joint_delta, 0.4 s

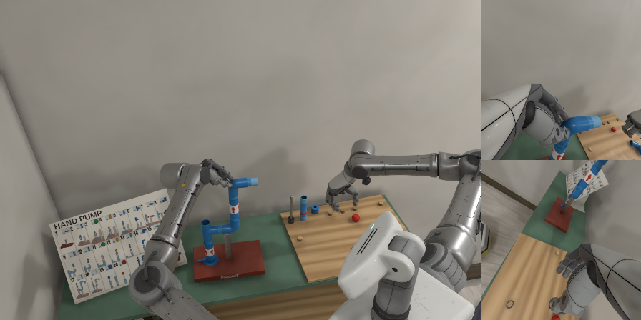R joints 53 91 -58 113 92 -61 -11, 555 -472 215, -17 -29 -94, 68 66 -32, 48, tips 13 19 134, 26 83 136, 6 83 135, -11 43 71. L joints 83 30 -52 73 96 -54 40, 753 -106 394, -33 -61 -72, -87 49 -1, 13, tips 16 -36 135, 26 -64 135, 7 -65 135, -11 -44 71. Torso joints 720. Base. Camera -209 504 1300, 67 -46 -58, -60 -80 -6

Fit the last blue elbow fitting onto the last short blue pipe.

R477469506369657402109499t500500500r500500500 Lt500500500i500500500m500500500r500500499 B500500500
